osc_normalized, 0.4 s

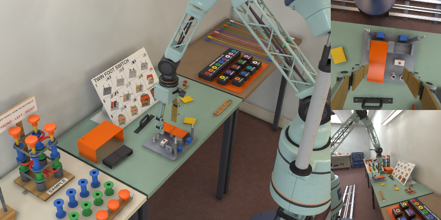R 643 202 102, 1 0 -100, 2 100 0, 102. Base. Camera -326 1623 1443, 46 -66 -59, -82 -57 1

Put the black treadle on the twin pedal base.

[0.237, 0.532, 0.045, 0.004, 0.002, -0.043, -0.69, 0.000, 0.000, 0.000]
